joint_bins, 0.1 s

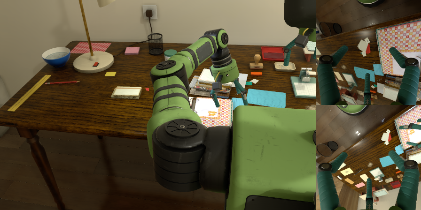R joints 103 16 -82 67 -83 105 -127, 545 -73 1053, 0 0 -100, 0 100 0, 102. L joints 81 20 -78 47 98 -88 40, 597 117 878, -11 -33 -94, -25 92 -29, 102. Torso joints 678. Camera -276 153 1490, 78 21 -58, 21 -97 -7

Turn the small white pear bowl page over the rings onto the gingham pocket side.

128 128 128 129 128 128 128 255 133 121 122 123 123 129 123 255 129
